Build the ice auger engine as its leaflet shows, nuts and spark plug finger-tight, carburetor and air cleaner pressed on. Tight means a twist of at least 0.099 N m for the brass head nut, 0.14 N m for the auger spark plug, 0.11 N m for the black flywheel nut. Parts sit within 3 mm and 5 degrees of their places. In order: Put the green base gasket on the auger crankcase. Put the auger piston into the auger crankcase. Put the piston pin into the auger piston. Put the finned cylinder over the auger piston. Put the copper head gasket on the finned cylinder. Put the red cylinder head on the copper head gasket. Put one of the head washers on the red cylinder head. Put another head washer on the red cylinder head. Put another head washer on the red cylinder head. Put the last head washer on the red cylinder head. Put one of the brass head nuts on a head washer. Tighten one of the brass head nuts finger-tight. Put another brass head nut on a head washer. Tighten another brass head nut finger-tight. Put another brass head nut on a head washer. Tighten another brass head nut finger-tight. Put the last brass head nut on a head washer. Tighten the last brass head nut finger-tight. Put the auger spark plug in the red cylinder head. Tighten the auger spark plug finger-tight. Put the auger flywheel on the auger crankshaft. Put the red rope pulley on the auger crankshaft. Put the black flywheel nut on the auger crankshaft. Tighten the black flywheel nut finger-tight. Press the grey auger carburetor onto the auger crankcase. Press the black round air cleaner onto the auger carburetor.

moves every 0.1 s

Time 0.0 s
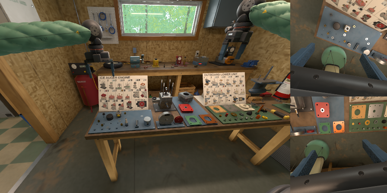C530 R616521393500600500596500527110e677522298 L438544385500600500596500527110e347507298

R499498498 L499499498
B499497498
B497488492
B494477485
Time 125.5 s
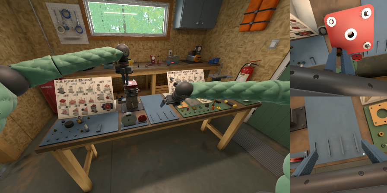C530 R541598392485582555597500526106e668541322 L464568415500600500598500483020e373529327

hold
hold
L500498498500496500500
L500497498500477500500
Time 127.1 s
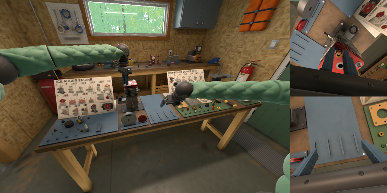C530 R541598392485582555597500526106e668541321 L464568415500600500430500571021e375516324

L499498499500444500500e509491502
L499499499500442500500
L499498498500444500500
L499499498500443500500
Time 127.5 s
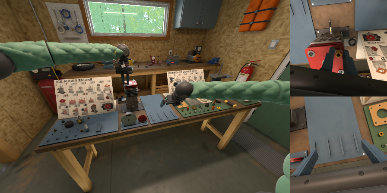C530 R541598392485582555597500526106e668541321 L464568415500600500400500506021e376511323

L499498499500443500500e511487501
L500498499500444500500
L499497498500443500500
L499498498500444500500
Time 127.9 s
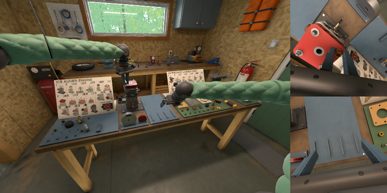C530 R541599392485582555597500526106e668541321 L464568415500600500429500429021e378504321

L499498499500444500500
L499498499500444500500e515486501
L499499499500445500500
L500498499500455500500
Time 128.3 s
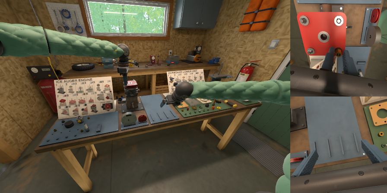C530 R541598392485582555597500526106e668541321 L464568415500600500513500401021e382496319

L499498498500467500500
L499498498500482500500
hold
hold
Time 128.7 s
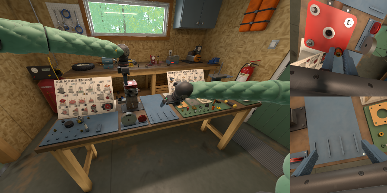C530 R541598392485582555597500526106e668541322 L464568415500600500535500406021e383493318

L499498499500500500485
hold
hold
hold
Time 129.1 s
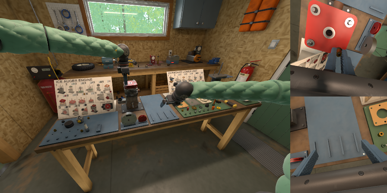C530 R541598392485582555597500526106e668541321 L464568415500600500535500406012e383493318

L500499498500504500500
L500499498500524500500
L500499498500545500500
L500499498500555500500
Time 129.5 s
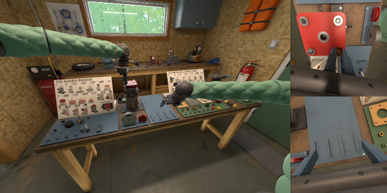C530 R541598392485582555597500526106e668541321 L464568415499600500492500400012e381497319

L500499498500556500500
L500499498500558499500e497523510
L500499498500557499500
L500499498500558500500
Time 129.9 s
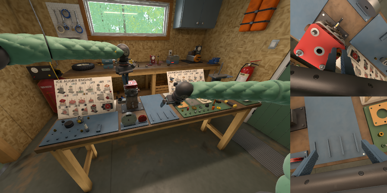C530 R541598392485582555597500526106e668541321 L464568415500600500421500439012e378504321

L500499498500558500500
L500499498500557499500
L499499498500557499500e501519509
L499499498500557500500
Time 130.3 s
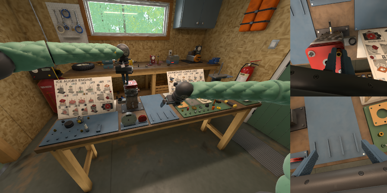C530 R541598392485582555597500526106e668541321 L464568415500600500402500518012e376511323

L499499498500556500500
L499499498500557500500
L499499498500557500500
L499499498500558500500e504516508
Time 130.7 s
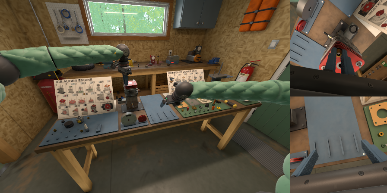C530 R541599392485582555597500526106e668541321 L464569415500600500447500585012e374517324

L499499498500558500500
L499499498500557500500
L498499498500557500500
L498499498500556500500
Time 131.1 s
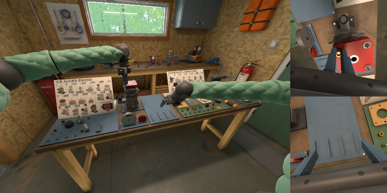C530 R541599392485582555597500526106e668541321 L464569415500600500519500598012e373522325

L498499498500556500500e505511506
L499499498500557500500
L499499499500555500500
L499499499500556500500
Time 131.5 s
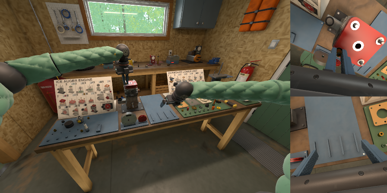C530 R541598392485582555597500526106e668541321 L464568415500600500590500543012e373526326

L499499499500555500500
L499499499500546500500
L499499499500532500500
L499499499500518500500
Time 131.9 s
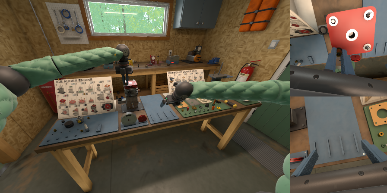C530 R541598392485582555597500526106e668541321 L464569415500600500599500488012e373530327

L499499499500506500500
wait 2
L499499499500500500510
L499499499500500500509
hold
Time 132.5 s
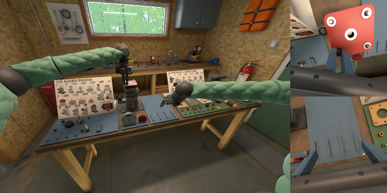C530 R541598392485582555597500526106e668541322 L464569415500600500598500482012e373530328

hold
hold
hold
L500498498500487500500e506498503
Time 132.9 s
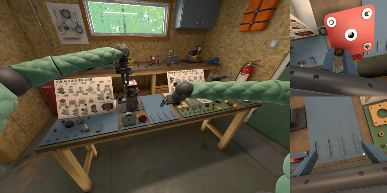C530 R541598392485582555597500526106e668541321 L464569415500600500599500484021e373530327

L499498498500465500500
L499497498500449500500
L499498499500445500500
L500498499500443500500
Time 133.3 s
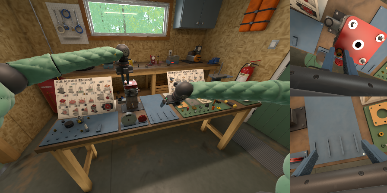C530 R541598392485582555597500526106e668541321 L464569415500600500584500554021e373527327

L500499499500443500500e506493501
L499499498500444500500
L499498498500444500500
L499498498500443500500
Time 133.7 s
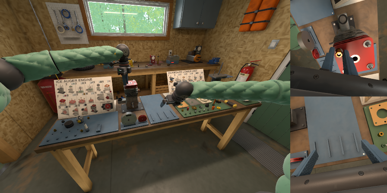C530 R541598392485582555597500526106e668541321 L464569415500600499516501599021e374522326

L499498499500444500500e507492502
L499498499501443500500
L500498499501443500500
L500499498500443500500
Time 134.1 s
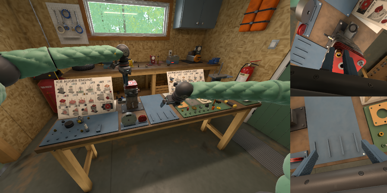C530 R541599392485582555597500526106e668541321 L464569415500600500437500578021e374518325

L499498499500443500500e509490501
L499498499500444500500
L499498498500444500500
L500498498500444500500
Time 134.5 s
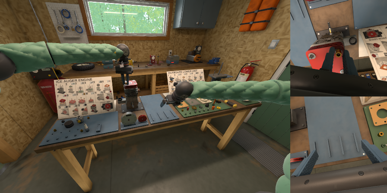C530 R541598392485582555597500526106e668541321 L464568415500600500400500505021e376512323

L499498499500443500500e510488501
L499498499500444500500
L499498499500444500500
L499499498500444500500
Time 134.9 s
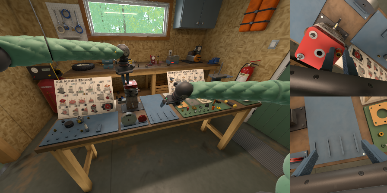C530 R541598392485582555597500526106e668541321 L464569415500600500429500429021e378506322

L499498499500443500500
L499498498500444500500e513487501
L500498498500445500500
L500498498500451500500
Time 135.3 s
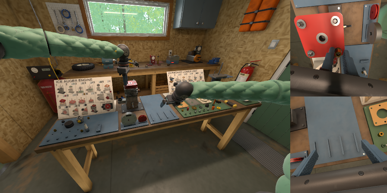C530 R541598392485582555597500526106e668541321 L464569415500600500504500400021e381498319

L499498499500461500500
L498498499500475500500
L499498499500489500500
hold
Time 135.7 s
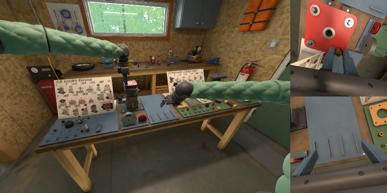C530 R541598392485582555597500526106e668541322 L464568415500600500535500406021e382495318

hold
L499499498500500500485
hold
hold
hold
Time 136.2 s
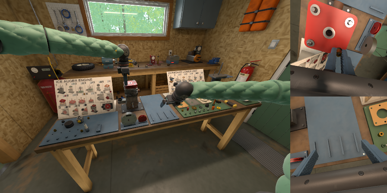C530 R541598392485582555597500526106e668541321 L464569415500600500535500406012e382495318

hold
hold
L500498498500513500500
L500498498500535500500
L500499498500551500500e498521510
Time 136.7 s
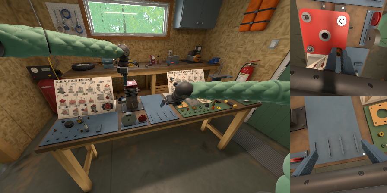C530 R541598392485582555597500526106e668541321 L464569415500600500512500401012e381497319

L500499498500556499500
L500499498500556499500
L500498498500557499500
L500498498500557499500e499522510
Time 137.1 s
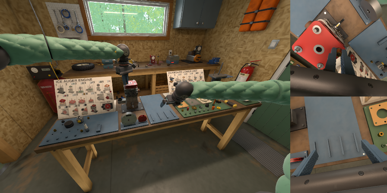C530 R541598392485582555597500526106e668541321 L464569415500600500436500423012e378504321

L500498498500558499500
L500498498500557500500
L499498498500558500500
L499499498500557499500e501519508
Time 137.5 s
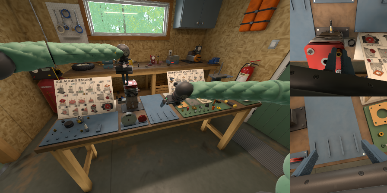C530 R541598392485582555597500526106e668541321 L464569415500600500400500507012e376511323

L499499498500557499500
L499499498500558500500
L499499498500558500500
L499499498500557500500
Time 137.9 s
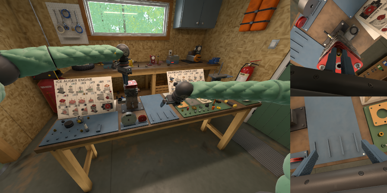C530 R541598392485582555597500526106e668541321 L464568415500600500440500580012e374517324

L499499498500556500500e504516508
L499499498500556500500
L498499498500557500500
L498499498500556500500e504513506
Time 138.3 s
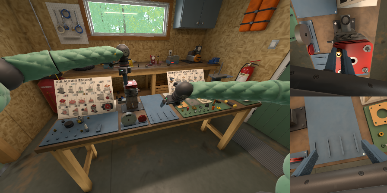C530 R541598392485582555597500526106e668541321 L464569415500600500518500598012e374522325

L498499498500557500500
L498499498500557500500
L498499498500557500500
L499499499500558500500
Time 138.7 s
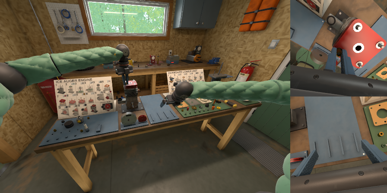C530 R541598392485582555597500526106e668541321 L464569415500600500586500552012e373526326

L499499499500556500500e506510506
L499499499500550500500
L499499499500540500500
L499498499500525500500
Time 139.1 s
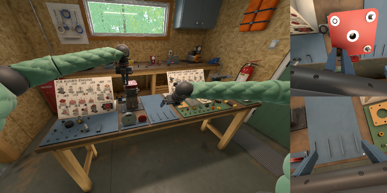C530 R541599392485582555597500526106e668541321 L464569415500600500599500488012e373529327

L499498499500512500500
hold
hold
L499498499500499500510
L499498499500499500509
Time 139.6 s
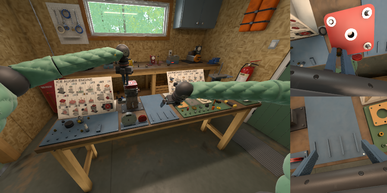C530 R541598392485582555597500526106e668541321 L464569415500600500598500483012e373530327

hold
L499499498500500500500
L500499498500496500500
L500498498500477500500
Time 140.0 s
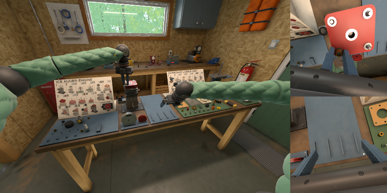C530 R541599392485582555597500526106e668541321 L464569415500600500599500485021e373530327

L500498499500456500500
L499498499500445500500e506494502
L499498499500445500500
L499498498500444500500
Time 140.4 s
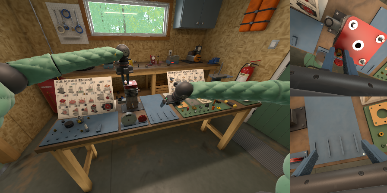C530 R541599392485582555597500526106e668541321 L464569415500600500584500555021e374526327

L499499498500444500500
L499499499500443500500e506493501
L500498499500443500500
L500498498501444500500
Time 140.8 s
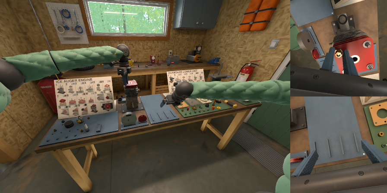C530 R541598392485582555597500526106e668541321 L464569415500600499516501599021e374522326

L499498498501443500500
L499498498500444500500
L499498499500444500500e508491502
L500498499500443500500
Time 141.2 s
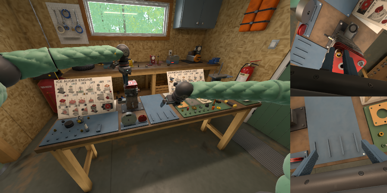C530 R541598392485582555597500526106e668541321 L464569415500600500446500584021e375518325

L500498499500443500500
L499499498500443500500e508491501
L499499498500444500500
L499497499501444500500
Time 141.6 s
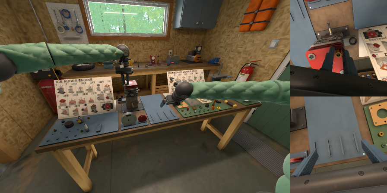C530 R541599392485582555597500526106e668541321 L464569415500600500400500506021e376512323

L499498499500443500500
L499498499500444500500e511488501
L500499499500444500500
L500498498500443500500
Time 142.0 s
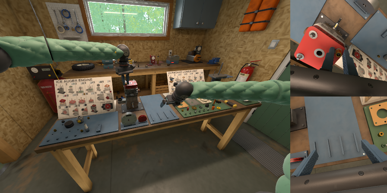C530 R541598392485582555597500526106e668541321 L464569415500600500429500429021e378505321

L499498498500444500500
L498498499500444500500
L499498499500446500500e514487501
L499498498500455500500
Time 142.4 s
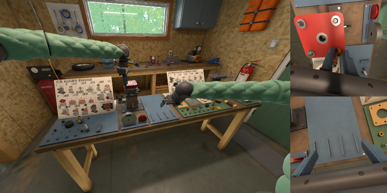C530 R541598392485582555597500526106e668541321 L464569415500600500505500400021e381498319

L500498498500468500500
L499499499500482500500
L499498499500494500500
hold
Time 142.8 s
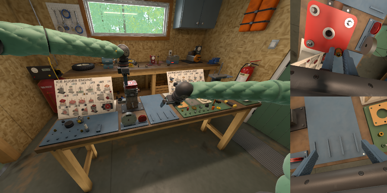C530 R541599392485582555597500526106e668541322 L464569415500600500535500406021e382495319

L499499498500500500485
hold
hold
hold
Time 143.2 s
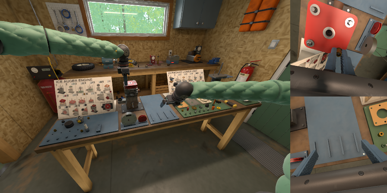C530 R541599392485582555597500526106e668541321 L464569415500600500535500406012e382495319

L500498498500504500500
L500498498500524500500
L500498498500545500500
L500498498500555499500
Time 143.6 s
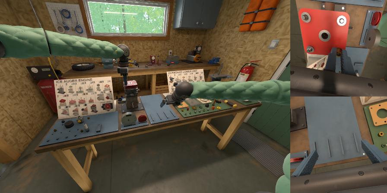C530 R541599392485582555597500526106e668541321 L464569415499600500502500400012e381498319

L500498498500556499500
L500498498500557499500e499521510
L500498498500557499500
L500498498500557499500
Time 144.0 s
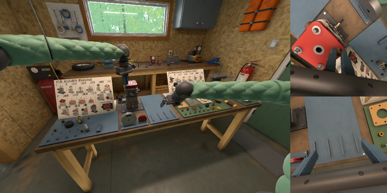C530 R541599392485582555597500526106e668541321 L464569415500600500427500431012e378506321

L500498498500557499500
L500498498500558499500
L499498498500557499500e501519508
L499498498500557499500
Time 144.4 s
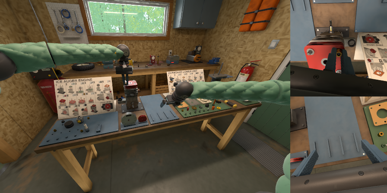C530 R541599392485582555597500526106e668541321 L464569415500600500400500509012e376512323

L499498497500556499500
L499498498500557500500
L499498498500557500500e503516507
L499498498500557500500
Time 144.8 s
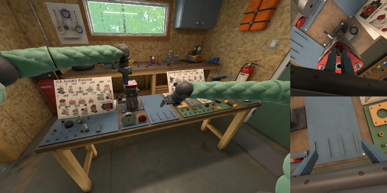C530 R541598392485582555597500526106e668541321 L464569415500600500440499580012e374518324

L499499498500556500500
L498498498499556500500
L498498498499556500500e505514507
L498498498500557500500
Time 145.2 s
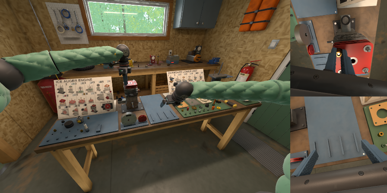C530 R541598392485582555597500526106e668541321 L464569415500600500518500598012e373523326

L498498498500557500500
L498498498500557500500
L499499499500557500500e506511506
L499499499500556500500
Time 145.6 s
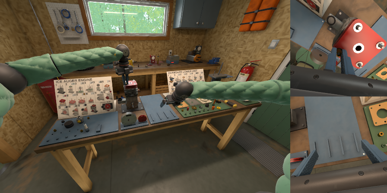C530 R541598392485582555597500526106e668541321 L464569415500600500585500552012e373527326

L499499499500555500500
L499499499500548500500
L499499499500538500500
L499498498500522500500
